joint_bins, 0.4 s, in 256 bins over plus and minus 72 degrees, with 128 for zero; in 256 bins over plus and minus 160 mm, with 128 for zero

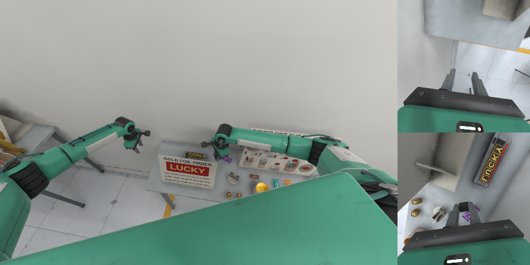R joints 39 43 -71 99 -125 75 -47, 493 -211 119, -2 8 -100, 99 17 -1, 23. L joints 58 30 -85 69 68 -69 -71, 652 214 123, 1 -1 -100, -92 39 -1, 40. Torso joints 891. Base. Camera 129 -18 874, 59 -14 -80, -24 -97 0

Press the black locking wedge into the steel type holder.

134 100 130 104 119 138 162 0 128 128 128 128 128 128 128 93 128 128 128 128
